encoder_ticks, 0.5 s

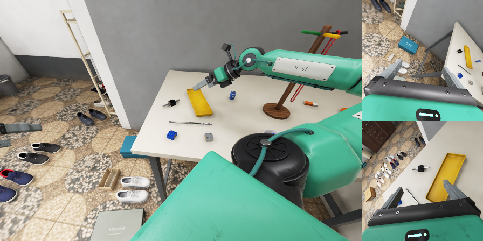R joints 69 125 -65 128 -66 41 8, 396 -533 148, 71 19 -68, -1 -96 -28, 110. L joints 64 33 -43 111 -106 78 36, 607 55 160, 38 -65 -66, -57 -72 39, 110. Torso joints 454. Camera 108 -63 450, 49 -54 -68, -74 -67 0
2831,3465,1304,3505,1293,2520,2144,110,2779,2419,1564,3314,845,2939,2452,110,454

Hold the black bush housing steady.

2832,3464,1326,3499,1303,2539,2148,110,2794,2416,1567,3309,854,2949,2456,110,403
